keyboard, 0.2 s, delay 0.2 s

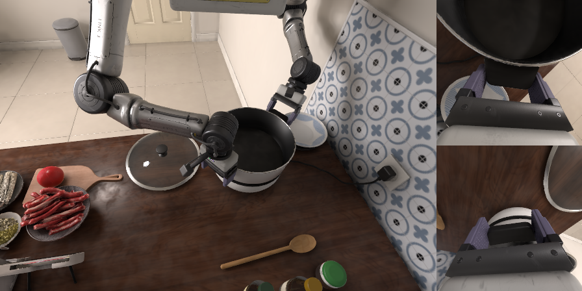R 22 563 351, 0 100 0, -73 0 68, 77. L 248 561 591, -38 83 -42, -74 1 68, 77. Base. Camera 705, 3 78 62, 100 -4 0

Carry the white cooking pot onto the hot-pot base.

R> z17 L> z17
